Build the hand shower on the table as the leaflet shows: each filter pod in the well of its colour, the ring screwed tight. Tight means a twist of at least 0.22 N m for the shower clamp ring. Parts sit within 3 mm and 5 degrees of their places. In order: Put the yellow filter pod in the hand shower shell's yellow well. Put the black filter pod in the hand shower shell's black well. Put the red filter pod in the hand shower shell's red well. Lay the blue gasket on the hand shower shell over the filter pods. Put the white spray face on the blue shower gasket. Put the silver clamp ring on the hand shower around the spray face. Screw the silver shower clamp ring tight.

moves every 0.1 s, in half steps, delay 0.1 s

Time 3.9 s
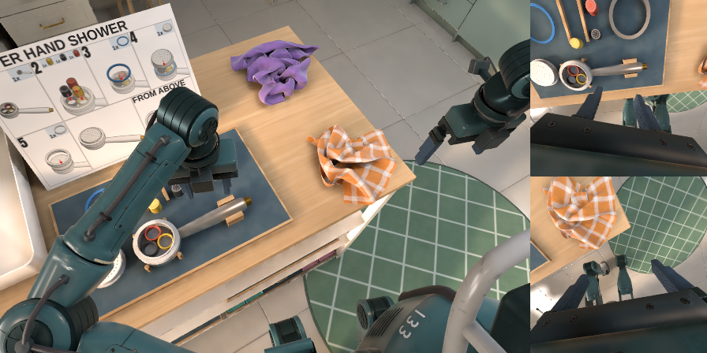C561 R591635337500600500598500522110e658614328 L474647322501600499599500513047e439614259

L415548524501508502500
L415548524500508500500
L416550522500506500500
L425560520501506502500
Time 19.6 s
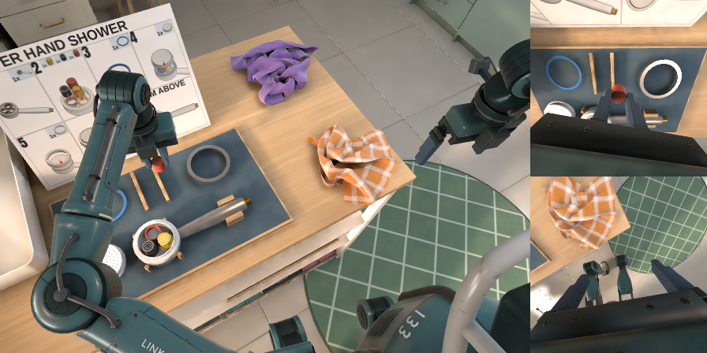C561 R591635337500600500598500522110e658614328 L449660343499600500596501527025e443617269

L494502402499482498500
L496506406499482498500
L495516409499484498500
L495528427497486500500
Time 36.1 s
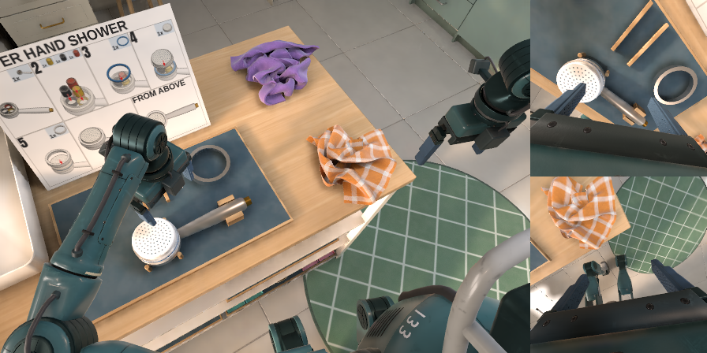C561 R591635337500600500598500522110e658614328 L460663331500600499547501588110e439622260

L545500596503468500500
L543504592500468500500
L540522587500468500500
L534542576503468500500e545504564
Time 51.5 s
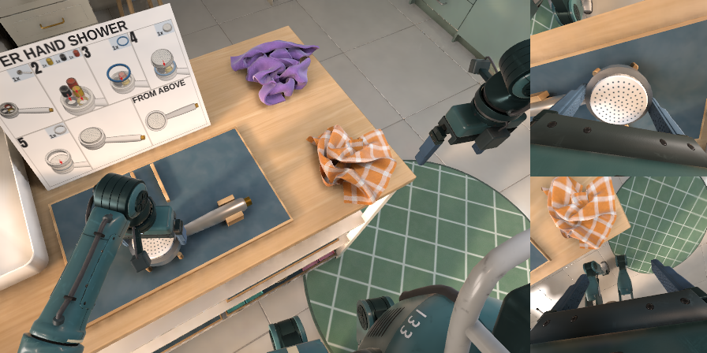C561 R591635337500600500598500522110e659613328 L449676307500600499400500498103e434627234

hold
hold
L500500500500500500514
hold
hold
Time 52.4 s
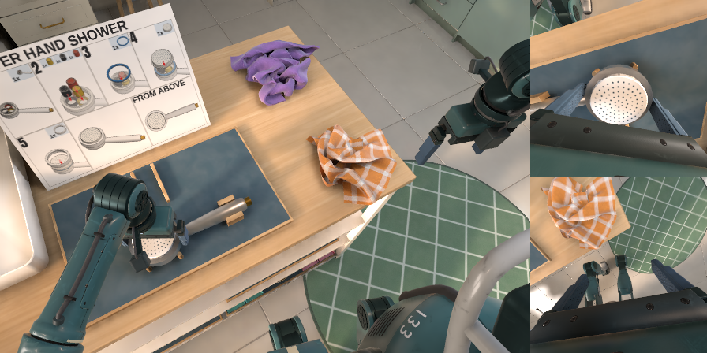C561 R591635337500600500598500522110e659613328 L449676307500600499400500492110e434627234

L500500500498404501500
L500500500498400501500
L501502502500398500500
L500500500501400502500
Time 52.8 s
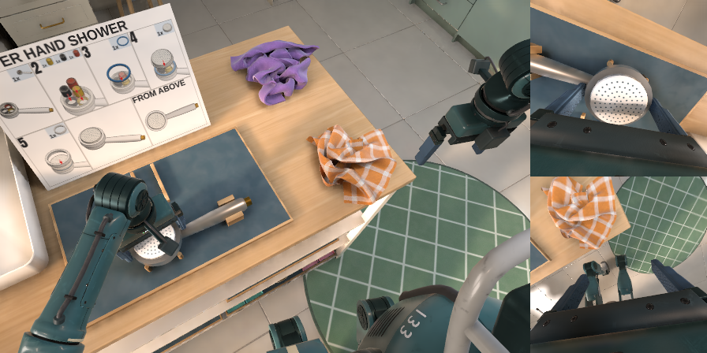C561 R591635337500600500598500522110e659613328 L449676307500600499424499435110e434627235

L500500500501400502500
L500500500500400500500e497494500
L500500500500400500500
L500500500500400500500
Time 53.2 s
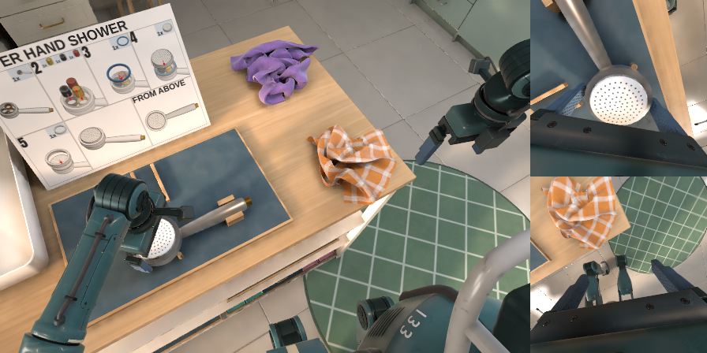C561 R591635337500600500598500522110e659613328 L449676307500600499500499400110e434626234

L500502500500400500500
L500500500500406500500
L500500500500442500500
L500500500500480500500
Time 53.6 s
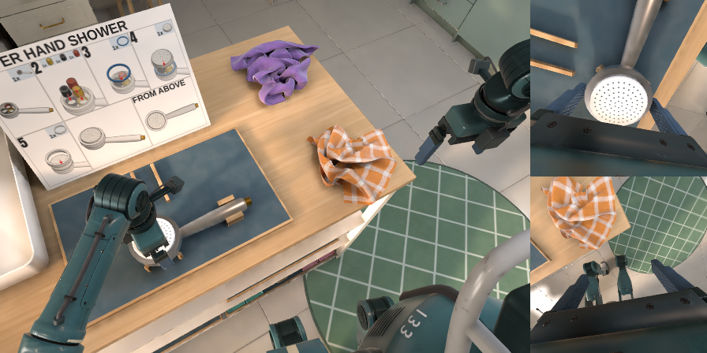C561 R591635337500600500598500522110e659613328 L449676307500600500564500423110e434627234

hold
hold
L500500500500500500483
hold
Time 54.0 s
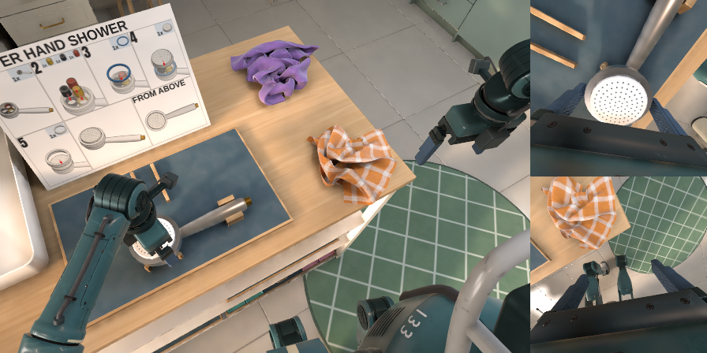C561 R591635337500600500598500522110e659613328 L449676307500600500567500426107e434627234

hold
hold
L500500500500508500500
L500500500500540500500
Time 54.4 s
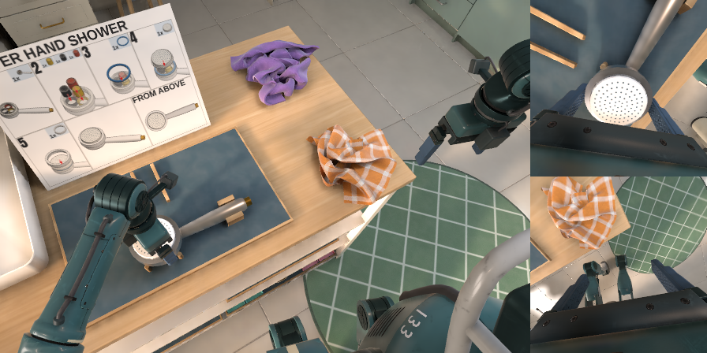C561 R591635337500600500598500522110e659613328 L449676307500600499566500425103e434627234

L500500500500576500500
L500500500500592500500
L500500500500592500500
L500500500500592500500
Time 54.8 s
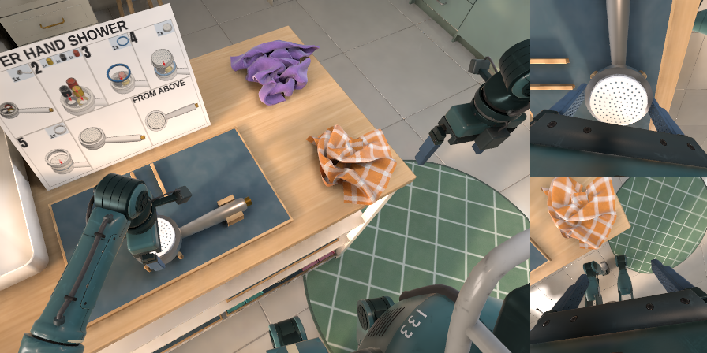C561 R591635337500600500598500522110e659613328 L449677307500600499517500401103e434627234

L500500500500594500500
L500500500500594500500
L500500500500592500500e497494500
L500500500500582500500
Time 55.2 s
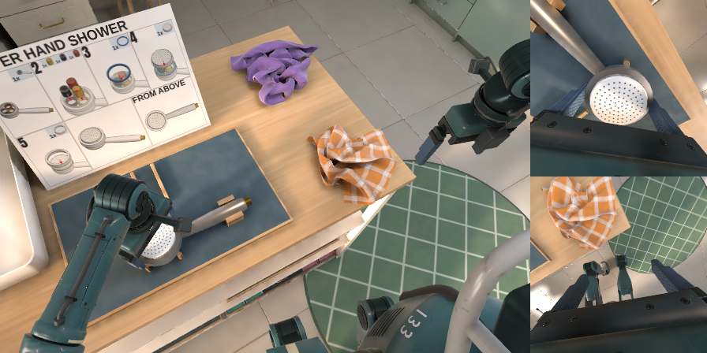C561 R591635337500600500598500522110e659613328 L449677307500600500442499419103e434627234

L500500500500570500500
L500500500500556500500
L500500500500544500500
L500500500500536500500
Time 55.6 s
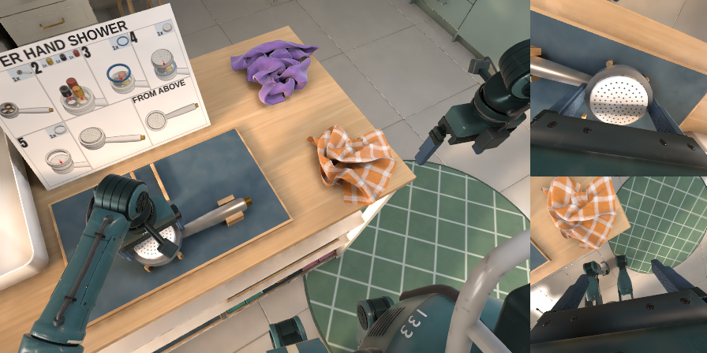C561 R591635337500600500598500522110e659613328 L449677307500600500415500448103e434627234

L500500500500530500500
L500500500500522500500
L500500500500516500500
L500500500500510500500
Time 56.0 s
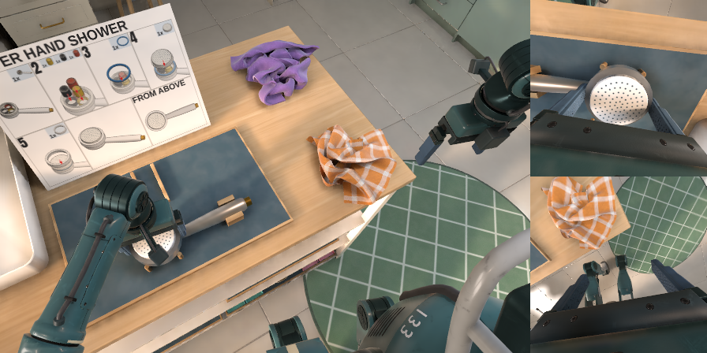C561 R591635337500600500598500522110e659613328 L449677307500600500406500465103e434627234

hold
hold
L500500500500502500514
hold
hold
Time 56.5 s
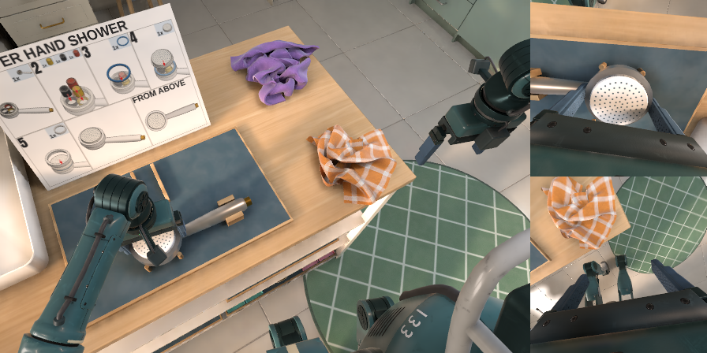C561 R591635337500600500598500522110e659613328 L449677307500600500406500467109e434627234

hold
hold
hold
L500480500
L502458499
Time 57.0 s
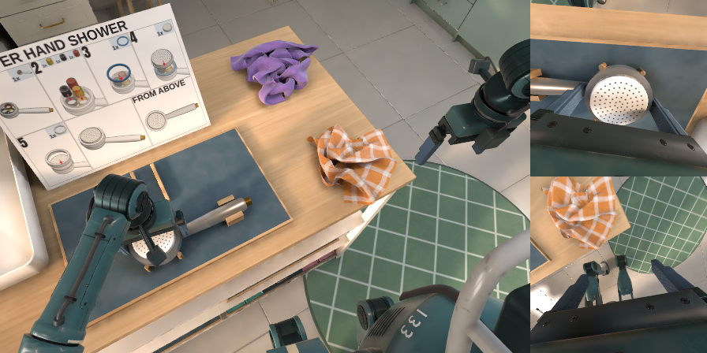C561 R591635337500600500598500522110e659613328 L449677307500600500405500468110e434627234

L503434497
L502418490
L505422469
L511436448
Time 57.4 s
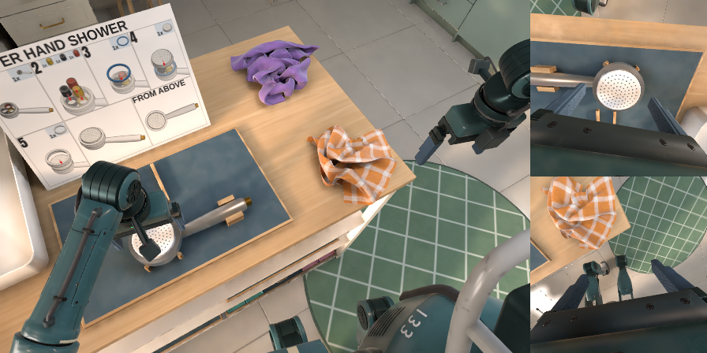C561 R591635337500600500598500522110e659613328 L450661306499600500405500468110e434624234

L511458446
L510478457
L506492476
hold
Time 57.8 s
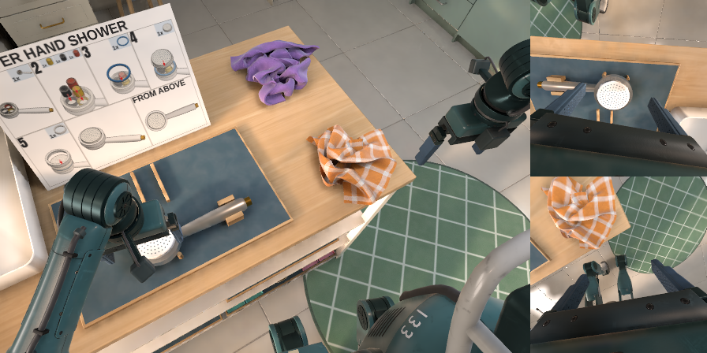C561 R591635337500600500598500522110e659613328 L452653296499600500405499467110e435623227

hold
hold
L500500500
hold
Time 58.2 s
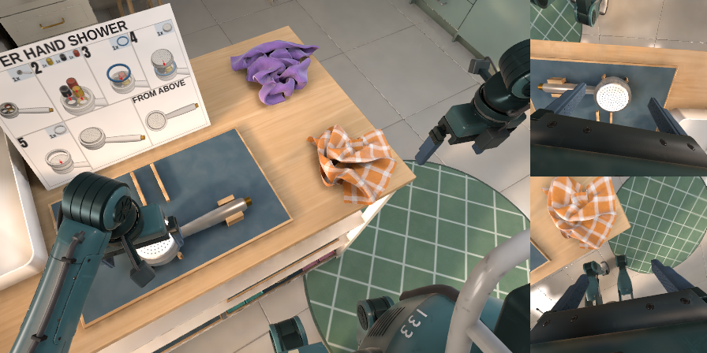C561 R591635337500600500598500522110e659613328 L452653295499600500405499467110e435623227

hold
hold
hold
hold
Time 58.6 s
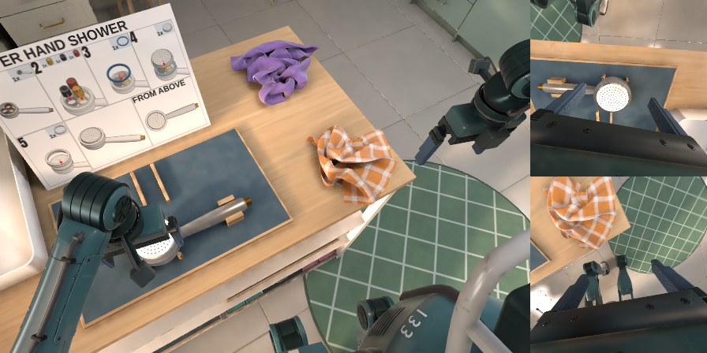C561 R591635337500600500598500522110e659613328 L452653295500600500405499467110e435623227

hold
hold
hold
hold
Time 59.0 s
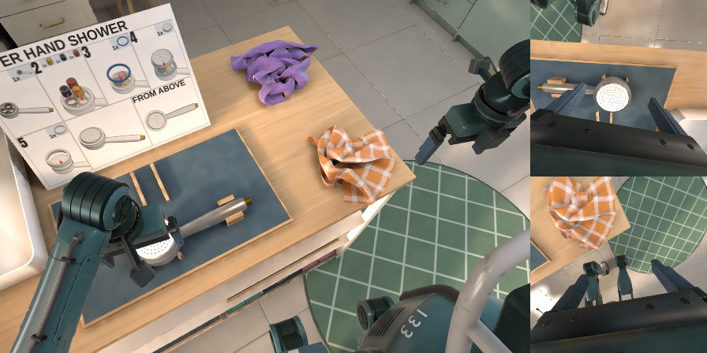C561 R591635337500600500598500522110e659613328 L452653295500600500405499467110e435623227

done
